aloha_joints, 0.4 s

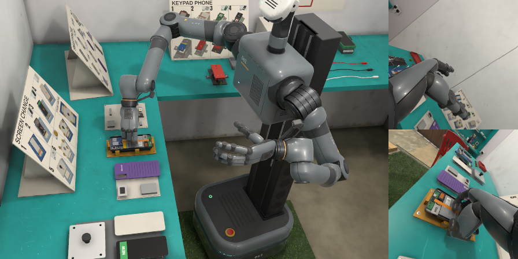R joints 64 64 -76 107 92 -40 -18, 560 -105 29, 0 -1 -100, 36 93 -1, 9, tips 18 28 106, 26 63 107, 6 44 75, -13 40 67. L joints -28 25 49 139 -82 44 -123, 390 318 381, 60 -79 10, -80 -60 -1, 96, tips 17 13 122, 29 -106 123, 6 -107 125, -18 -107 121. Torso joints 595. Base. Camera 854 1019 1164, -33 -66 -68, -92 39 7
[-0.487, 0.436, 0.850, 2.434, -1.430, 0.760, -2.152, 1.00, 0.017, 0.013, 0.122, 0.029, -0.106, 0.123, 0.006, -0.107, 0.125, -0.018, -0.107, 0.121, 1.109, 1.124, -1.320, 1.876, 1.599, -0.704, -0.316, 0.09, 0.018, 0.028, 0.106, 0.026, 0.063, 0.107, 0.006, 0.044, 0.075, -0.013, 0.040, 0.067, 0.595, 0.000, 0.000, 0.000]

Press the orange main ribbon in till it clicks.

[-0.483, 0.445, 0.849, 2.431, -1.435, 0.758, -2.142, 1.00, 0.017, 0.013, 0.122, 0.029, -0.106, 0.124, 0.006, -0.107, 0.125, -0.018, -0.107, 0.121, 1.107, 1.123, -1.325, 1.877, 1.595, -0.711, -0.312, 0.27, 0.017, 0.017, 0.111, 0.026, 0.079, 0.112, 0.006, 0.044, 0.074, -0.013, 0.041, 0.066, 0.594, 0.000, 0.000, 0.000]
